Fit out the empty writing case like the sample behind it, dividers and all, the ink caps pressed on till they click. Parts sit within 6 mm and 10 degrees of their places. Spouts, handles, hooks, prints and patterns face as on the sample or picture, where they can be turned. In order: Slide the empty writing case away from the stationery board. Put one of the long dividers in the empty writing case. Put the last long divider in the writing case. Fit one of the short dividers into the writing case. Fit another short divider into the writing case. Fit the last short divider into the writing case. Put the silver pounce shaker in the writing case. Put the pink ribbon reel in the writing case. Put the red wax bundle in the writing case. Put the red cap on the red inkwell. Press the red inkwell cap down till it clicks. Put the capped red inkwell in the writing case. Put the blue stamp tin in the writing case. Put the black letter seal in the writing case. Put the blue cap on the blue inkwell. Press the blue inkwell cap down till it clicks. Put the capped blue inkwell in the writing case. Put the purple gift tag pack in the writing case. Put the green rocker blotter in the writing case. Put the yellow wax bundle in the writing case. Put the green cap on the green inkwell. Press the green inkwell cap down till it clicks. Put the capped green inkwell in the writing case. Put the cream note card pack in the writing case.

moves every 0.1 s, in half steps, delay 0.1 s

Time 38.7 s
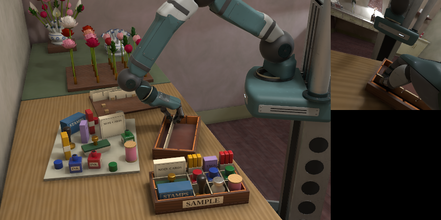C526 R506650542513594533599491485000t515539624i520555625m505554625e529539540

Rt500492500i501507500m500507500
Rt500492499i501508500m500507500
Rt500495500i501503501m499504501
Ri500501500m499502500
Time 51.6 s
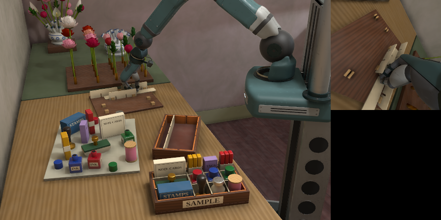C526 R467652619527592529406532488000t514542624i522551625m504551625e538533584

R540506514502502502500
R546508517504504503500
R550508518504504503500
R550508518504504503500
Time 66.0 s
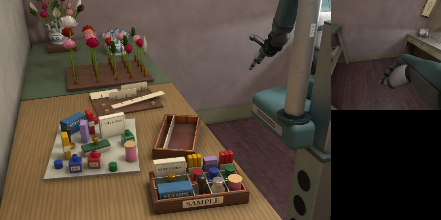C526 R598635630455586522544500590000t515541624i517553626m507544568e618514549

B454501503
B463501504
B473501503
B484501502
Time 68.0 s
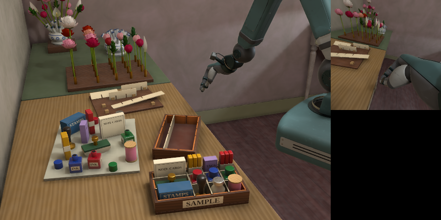C526 R530635572450586492485500599000t515541624i517553626m507544568e592514517

B500501579
B500501575
B500502570
B499502565
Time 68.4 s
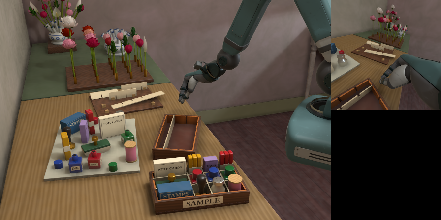C526 R511635547454586481463500593000t515541624i517553626m507544568e584514507

B499502559
B499502552
R500500500 B499502544
B499502536
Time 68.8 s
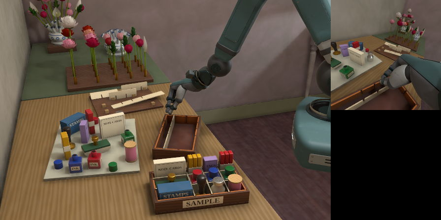C526 R501635527457586474449500586000t515541624i517553626m507544568e580514499

B499502527
R500500500 B499502518
R502500502
hold
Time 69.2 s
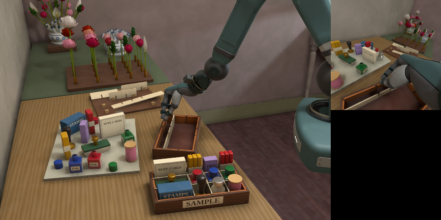C526 R499635519459587472444500583000t515541624i517553626m507544568e579514496

hold
hold
Rt500502499
hold
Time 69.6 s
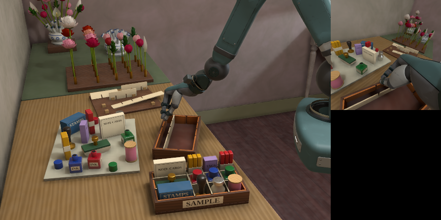C526 R499635519459587472444500583000t515541624i517553626m507544568e579514496

hold
Ri500499500 B500500500
Rt500493501i499511502
Rt500476504i498530503m500500502
Rt500455502i499543500m500500504
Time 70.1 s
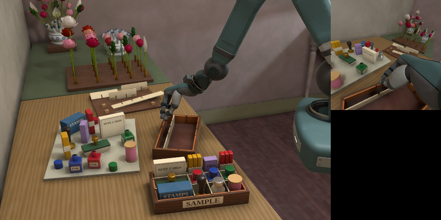C526 R499635520459587472444500583005t515534625i516564628m507544569e579514496

Rt501460500i500541496m500500502
Rt500469496m500500502
Rt500483496i500513496m500500503
hold
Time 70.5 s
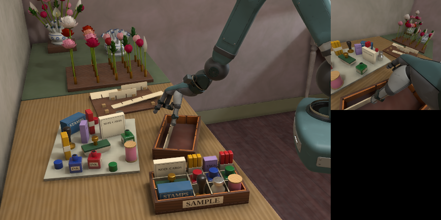C526 R499635520459587472444500583068t515491624i516604624m507543572e579514496

hold
Rt501500500i500501500
R499500510t500510501i499489501
R491504533502504498500t500513501i499487501
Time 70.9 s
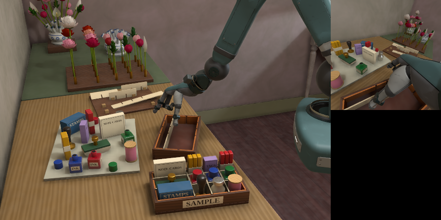C526 R499635520459587472444500583068t515490623i515602625m507543574e579514496

R485506558503506496500t500515499i500487499
R480508580505508493500t500512494i500489489
R476508593505508493500t500513487i501487482
R475510599507508493500t501511485i501490485
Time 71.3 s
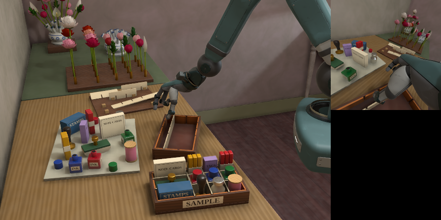C526 R494637536461589476448500586039t515509618i515582616m507543574e575518503

R476510604507506493500t500505491i501497493
R476510604505506493500i500501500
R476510604505506493500t500503499i500499500m500500499
R478510604505504493500t500500501i499500500m499500500
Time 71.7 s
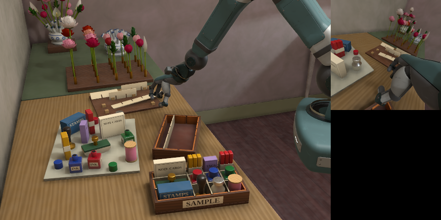C526 R489639557465592481452500588032t516514609i516578609m507543574e570524512

R478510604505504493500t500502500i500497499m500500499
R476510604505504493500t500504499i501496498m500500497
R476510604505502493500t500506499i501495498
R477510602505502493500t500500498i500502500m500500501
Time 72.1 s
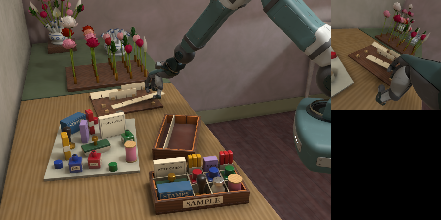C526 R484641579471594485454500589026t516518609i517574607m506544571e566534522

R478508596505502495500t500498498m500500503
R481508586505500495500
R486510569503500494500
R491516545
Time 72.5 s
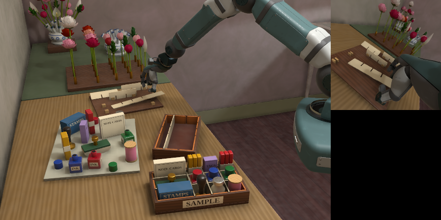C526 R479644597476596487454501589029t516517607i516577608m506544574e563545530

R494518523
R499510510502500500500
R501502504
hold
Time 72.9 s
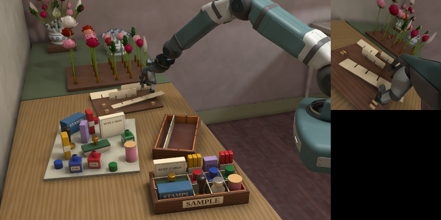C526 R479646601476596488454500589029t516516607i516578608m506544574e562548532

hold
R500518498
R500534498
R498538498
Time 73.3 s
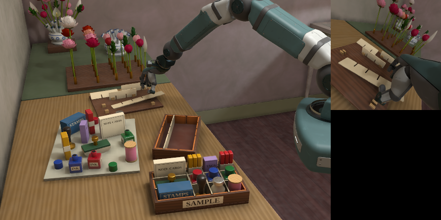C526 R479650600476596488454500589029t516516607i516578608m506544574e561550533

R498532500
R500524500
R500518500
R500510500
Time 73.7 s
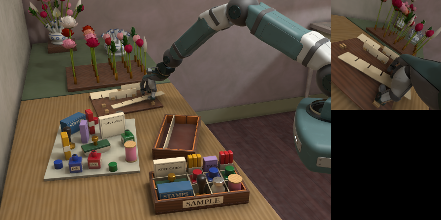C526 R479655600476596488454500589029t516516607i516578608m506544574e560554534

hold
hold
Rt501505500i501495500
R500500500
Ri501495500
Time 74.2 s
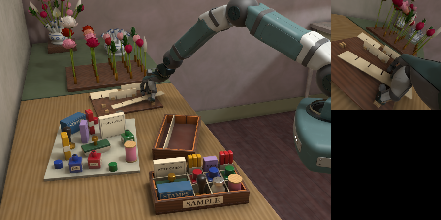C526 R479656600476596488454500589024t516520607i517574608m506544574e560554534

Rt500503500i500495500
Ri500495500
Ri500495500
Rt500501500i500497500
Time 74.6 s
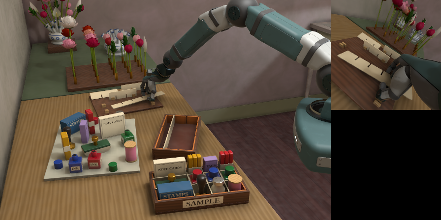C526 R479656600476596488454500589019t516522607i517568608m506544574e560554534

Rt500500499i500499499
Rt500503499i500497499m500500498
Rt501504498i501496498m500500497
Rm500500497
Rt501505499i501494498m500500497
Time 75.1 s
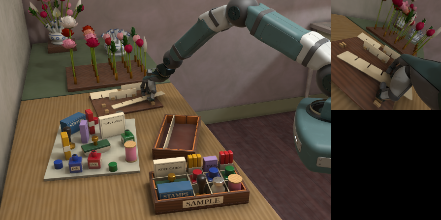C526 R479656600476596488454500589017t517523606i517568607m506544572e560554534

Rt500505499m500500497
Rm500500497
Rm500500497
R500496500
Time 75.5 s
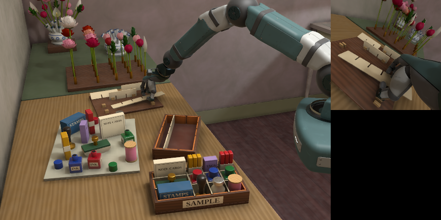C526 R479656600476596488454500589017t517524607i517568608m506544569e560554534

R500490500m500500497
R500484500
R500482500m500500497
R500480500
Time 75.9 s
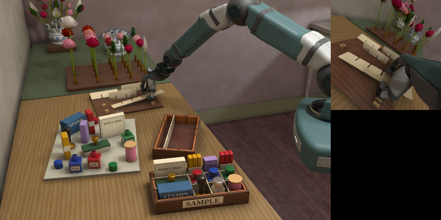C526 R479653600476596488454500589017t517524607i517568608m506544565e560552533

R500480500
R500484500m500501499
hold
hold
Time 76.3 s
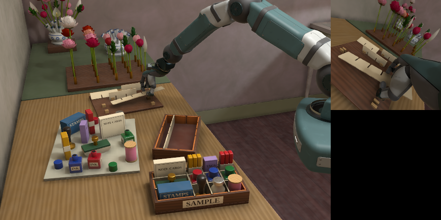C526 R479650600476596488454500589017t517524607i517568608m506544563e561550533

hold
R513492480500500502500
R530486460
R546486438499500504500
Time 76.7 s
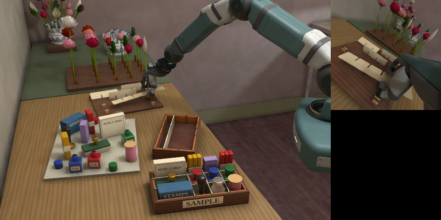C526 R482648596475596488455499589017t517524607i517568608m506545563e563546531

R556494423499500504500
R559498416499500504500
R562496412497500504500
R562496412497500504500
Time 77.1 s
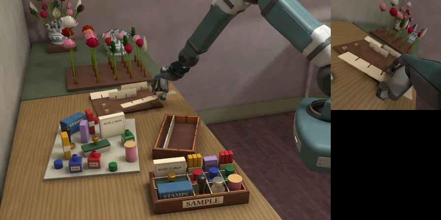C526 R494647579472595488455498589017t517524607i517568608m506545563e569532523

R562496412499498504500
R558498410497496504500
R551496404498496502500
R535494400497492504500
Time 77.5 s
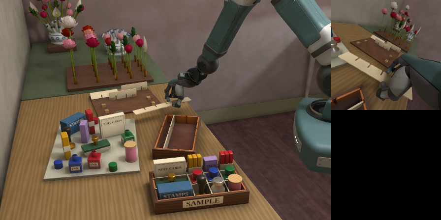C526 R507646560469594487453497588017t517524607i517568608m506545563e575523515

R519492398497488504500
R500494407498486502500
R488496421498486502500
R484504443498490502500
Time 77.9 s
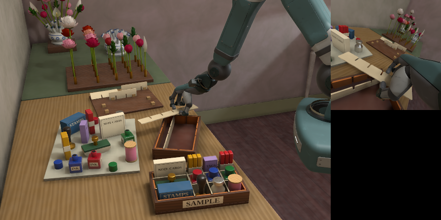C526 R508645541468593483446496584017t517524607i517568608m506545563e576519507

R489512464498494502500
R495510481
R497504493500498500500
hold
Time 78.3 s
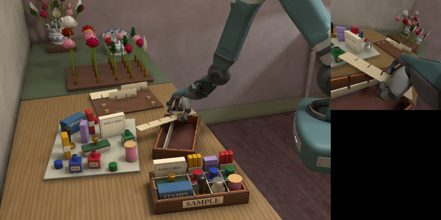C526 R507646536468593482443496582017t517524607i517568608m506545563e574519506

hold
Rt499504498
R500504500
R500510500
R500512500
